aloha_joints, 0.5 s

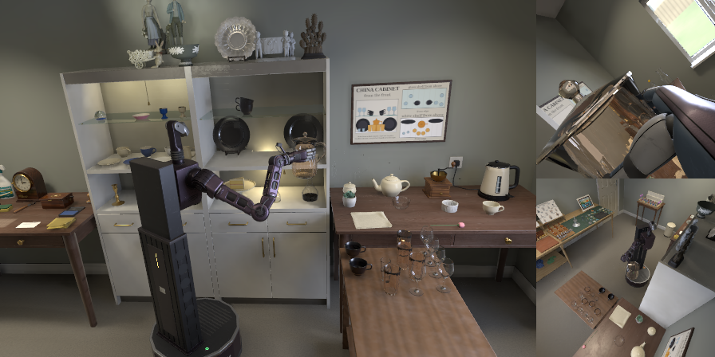R joints 28 51 20 113 29 -60 104, 535 -438 1242, 95 32 -2, 32 -94 7, 81, tips 13 -12 102, 17 97 99, 3 94 103, -11 94 100, -25 97 79. Torso joints 660. Base. Camera -1036 -1492 1790, 72 60 -35, 62 -78 -6
[0.485, 0.885, 0.354, 1.980, 0.498, -1.052, 1.814, 1.00, 0.013, -0.012, 0.102, 0.017, 0.097, 0.099, 0.003, 0.094, 0.103, -0.011, 0.094, 0.100, -0.025, 0.097, 0.079, 0.660, 0.000, 0.000, 0.000]

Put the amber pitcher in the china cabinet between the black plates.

[0.484, 0.888, 0.357, 1.982, 0.501, -1.052, 1.814, 0.99, 0.015, 0.023, 0.105, 0.018, 0.085, 0.103, 0.005, 0.081, 0.105, -0.010, 0.085, 0.103, -0.026, 0.097, 0.079, 0.660, 0.002, 0.094, 0.032]
